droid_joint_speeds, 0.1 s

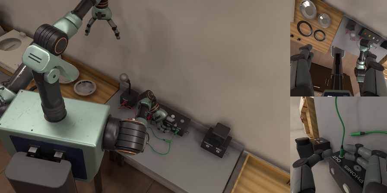R joints 27 -1 59 -49 -105 -76, 488 -402 69, -31 -72 -62, 18 60 -78, 26, tips 0 -22 130, 12 21 131, -12 21 131. L joints 111 -21 3 8 -113 113, 624 10 535, 0 0 -100, 0 -100 0, 126, tips 0 75 145, 12 -74 147, -12 -74 147. Torso joints 870. Base. Camera -461 -329 1327, 68 7 -73, 17 -98 7

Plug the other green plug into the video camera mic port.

[-0.32, 0.00, 0.82, 0.03, -0.28, -0.11, 0.79, 0.000, 0.000, 0.000, 0.000, 0.000, 0.000, 0.000, 0.000, 0.000, -0.06, 0.00, 0.11, -0.02, -0.05, 0.01, 0.00, 0.000, 0.000, 0.000, 0.000, 0.000, 0.000, 0.000, 0.000, 0.000, 0.000, 0.000, 0.000, 0.00]
